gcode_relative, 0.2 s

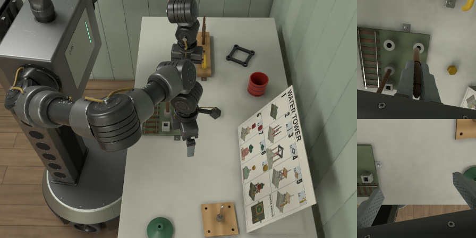R 510 -210 993, 0 0 -100, 35 -94 0, 110. L 468 124 929, 0 1 -100, 100 0 0, 10. Base. Camera 582 -835 1989, -9 57 -82, 99 14 0

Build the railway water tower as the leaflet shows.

T2 G91 G1 X8.0 Y-48.2 Z-14.4 A0.0 B0.0 C0.0 S0.0
